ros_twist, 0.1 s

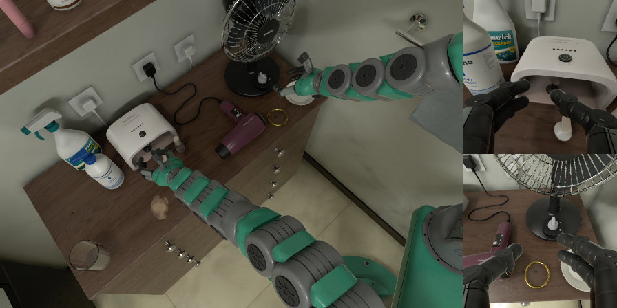R 638 -424 179, 70 -30 -65, -40 -92 0, 44, tips 0 -31 145, 12 30 146, -12 30 146. L 934 -71 80, 88 -24 -41, -28 -96 -3, 26, tips 0 22 145, 12 -20 147, -12 -21 146. Camera 497 150 903, 23 -37 -90, -90 -42 -6

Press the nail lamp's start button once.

right_twist: {linear: {x: -0.009, y: -0.020, z: 0.000}, angular: {x: 0.00, y: 0.00, z: -0.01}}
right_gripper: {position: 0.044}
right_thumb: {thumb_x: 0.000, thumb_y: 0.000, thumb_z: 0.000}
right_index: {index_x: 0.000, index_y: 0.000, index_z: 0.000}
right_middle: {middle_x: 0.000, middle_y: 0.000, middle_z: 0.000}
left_twist: {linear: {x: 0.031, y: -0.061, z: 0.156}, angular: {x: 0.05, y: 0.28, z: -0.21}}
left_gripper: {position: 0.018}
left_thumb: {thumb_x: 0.000, thumb_y: -0.010, thumb_z: 0.000}
left_index: {index_x: 0.000, index_y: 0.014, index_z: 0.000}
left_middle: {middle_x: 0.000, middle_y: 0.010, middle_z: 0.000}
